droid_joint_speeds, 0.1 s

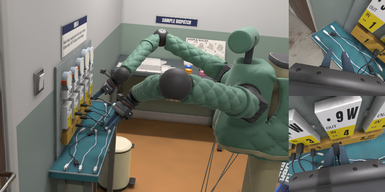R joints 111 37 -117 112 52 -63 -90, 858 -109 916, 71 -1 -71, 0 -100 1, 17. L joints 119 44 -125 128 55 -87 -59, 721 243 905, 59 40 -70, 57 -82 0, 28. Torso joints 525. Base. Camera 524 1734 1591, 3 -94 -33, -100 -6 8

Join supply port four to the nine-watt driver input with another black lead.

[0.00, 0.00, 0.00, 0.00, -0.01, 0.00, 0.00, 1.00, 0.01, 0.15, -0.02, -0.04, 0.01, -0.05, 0.00, 0.75, 0.001, 0.000, 0.000, 0.00]
